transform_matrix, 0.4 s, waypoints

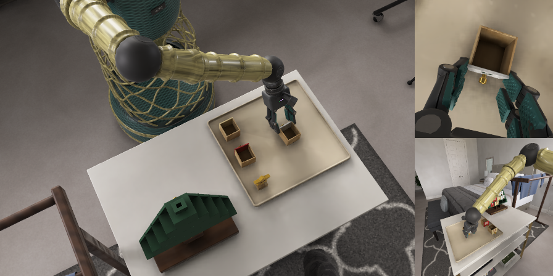R 756 105 40, 43 -6 -90, -14 -99 0, 53. Base. Camera 1206 -472 1491, -36 21 -91, 62 78 -6
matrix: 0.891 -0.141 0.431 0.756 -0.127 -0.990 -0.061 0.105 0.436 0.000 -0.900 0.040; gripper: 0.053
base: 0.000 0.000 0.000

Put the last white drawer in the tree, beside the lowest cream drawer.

matrix: 0.891 -0.141 0.432 0.755 -0.127 -0.990 -0.061 0.099 0.436 -0.001 -0.900 0.081; gripper: 0.049
